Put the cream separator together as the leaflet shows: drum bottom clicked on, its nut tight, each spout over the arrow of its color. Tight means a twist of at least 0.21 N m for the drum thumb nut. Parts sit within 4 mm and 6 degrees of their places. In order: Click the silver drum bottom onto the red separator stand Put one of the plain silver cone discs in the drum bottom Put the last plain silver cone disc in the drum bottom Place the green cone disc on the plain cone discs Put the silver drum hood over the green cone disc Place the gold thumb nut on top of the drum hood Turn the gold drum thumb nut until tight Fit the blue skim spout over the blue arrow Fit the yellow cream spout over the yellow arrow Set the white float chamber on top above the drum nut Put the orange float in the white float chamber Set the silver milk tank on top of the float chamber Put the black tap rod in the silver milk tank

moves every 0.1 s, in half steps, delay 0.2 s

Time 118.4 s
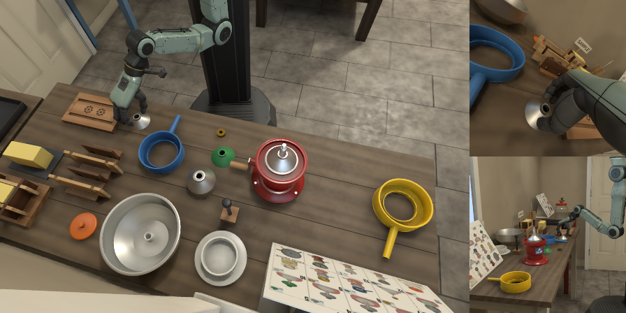C563 R396701405492600498436493424046t520524649i531589650m508588650r486548579e472679489

Rt500504500i500496500m500495500
Rt500504500i500496500m500495500
Ri500495500m500495500
Rt500504500i500496500m500495500
Rt500504500i500495500m500495500
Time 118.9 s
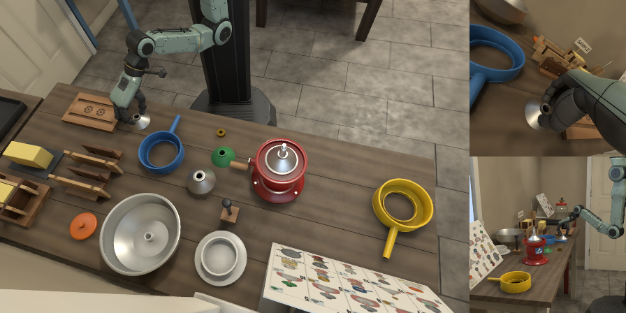C563 R396701405492600498436493424030t520531649i531580650m508580650r486548579e472679489

Rt499504500i500495500m500495500
Rt499501500i500495500m501500500
Rt500503499i500499499m500499499
Rt501507498i499499499m500498499r500500498
Rt501508498i499498499m500497499r500500496
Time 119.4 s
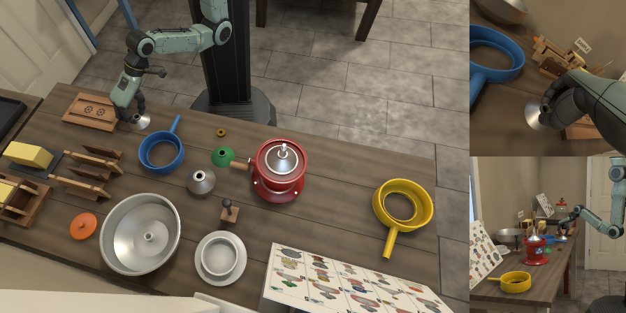C563 R396701405492600498436493424022t519534649i531574650m508576650r486548579e472679489

hold
Rt500506499i500497499m500496499r500500497
Rr500501497
Rr500501497
R500498500r500501498
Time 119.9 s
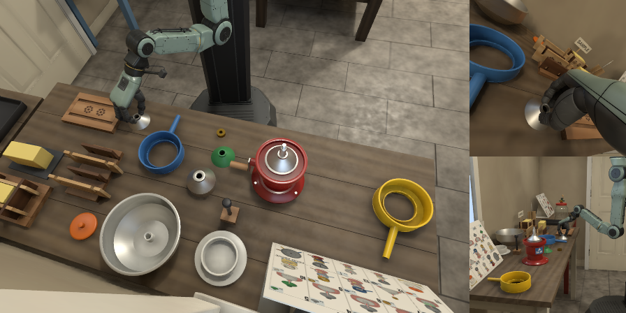C563 R396701405491600498436493424021t520535648i531575650m508576650r486549575e472679489

R500482500
R500462498500498500500
R503436494t501508498i499496499r500500499
R505414491500498500500t501509498m500496498r500501498
R511404479500496500500t501510498i499495499m500495498
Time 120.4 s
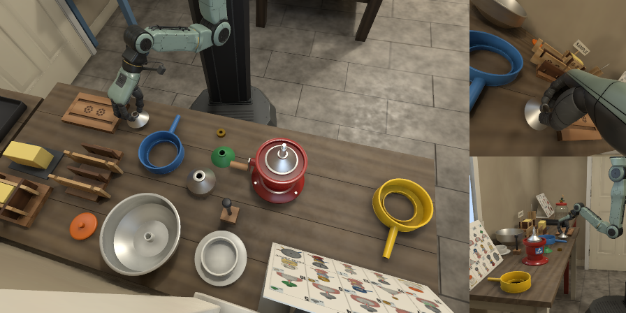C563 R396695405491600497436493423021t520535649i531575650m508575650r486550572e471679487

R519402468500494498500t501511497r500501498
R527408455500492498500t501512497i499494499m500494498
R534416444500490498500i499494498r500500498
R544424438502488498500
R550432433500488500500
